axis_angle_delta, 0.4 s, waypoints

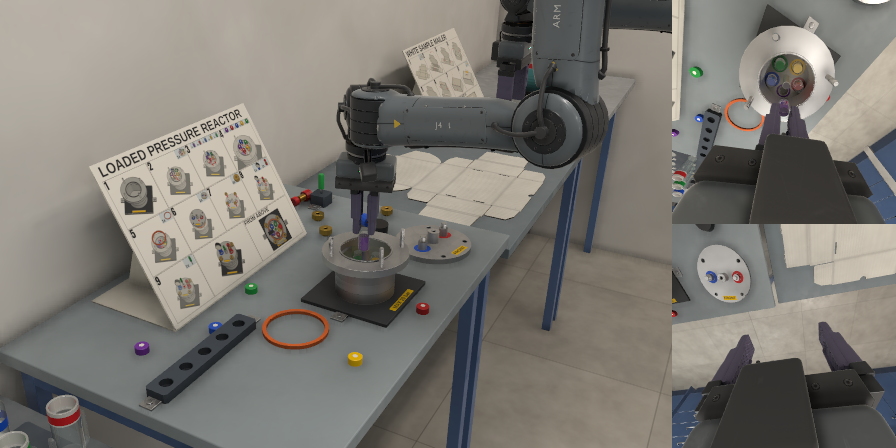R 200 -270 1100, 0 0 -100, 0 -100 0, 94. L 318 158 969, 0 0 -100, -96 -29 0, 15. Base. Camera -163 1183 1510, 42 -80 -43, -88 -47 1

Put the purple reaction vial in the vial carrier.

right position: 0.0 0.0 0.0
left position: 0.0 0.0 -2.0; rotation: 0.41 -0.74 0.53 0.1; gripper: 1.0
base: 0.0 0.0 0.0
